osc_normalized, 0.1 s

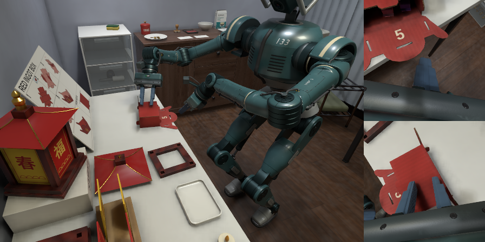R 565 -186 67, 37 51 -78, 80 -59 0, 30. L 429 -125 21, 37 -52 -77, -83 -56 -1, 0. Base. Camera 878 605 534, -44 -71 -55, -86 51 2

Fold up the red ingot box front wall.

[0.000, 0.000, 0.000, 0.000, 0.000, 0.000, 0.46, 0.006, 0.001, -0.045, 0.000, 0.000, 0.000, 0.99, 0.000, 0.000, 0.000]
